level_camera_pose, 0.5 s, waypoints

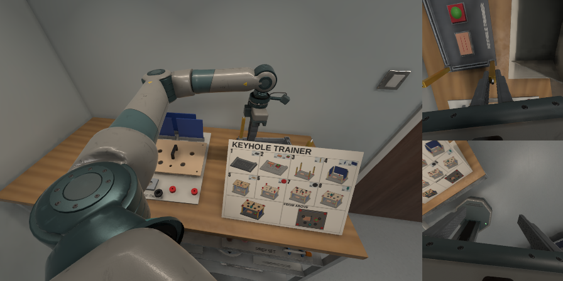R 461 216 21, 0 100 0, 68 0 -74, 128. L 164 454 523, -1 100 0, -2 0 -100, 15. Base. Head 47 41. Camera 631, 0 66 75, 100 0 0
R615554255500600500568500426128 L541613381499600500498500400015 B500500500 E500500

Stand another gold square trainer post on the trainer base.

L541614381500600500498500400000
